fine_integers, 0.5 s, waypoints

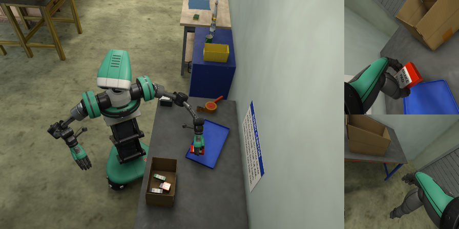R 380 -350 1079, 0 0 -100, 97 26 0, 96, tips 15 -10 123, 21 104 124, 4 104 126, -12 105 122, -28 103 103. L 551 394 960, 10 15 -98, -83 55 0, 54, tips 15 -11 124, 24 -80 125, 6 -80 125, -10 -43 56, -22 -42 51. Base. Camera 1302 -220 2457, -58 30 -76, 43 90 3
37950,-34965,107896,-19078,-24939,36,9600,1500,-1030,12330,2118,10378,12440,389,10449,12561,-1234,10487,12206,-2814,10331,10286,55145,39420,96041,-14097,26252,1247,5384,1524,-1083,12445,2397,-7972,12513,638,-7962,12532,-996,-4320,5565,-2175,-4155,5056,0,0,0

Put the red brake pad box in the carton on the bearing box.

37939,-34989,107889,-19074,-24936,20,9586,1494,-1040,12327,2132,10441,12454,388,10446,12566,-1232,10505,12201,-2806,10344,10287,61527,21465,101705,-14277,26160,1193,3931,1590,-2574,12263,2274,-7234,12456,612,-7225,12337,-1028,-4263,5584,-2108,-4076,5106,11,-4,-1
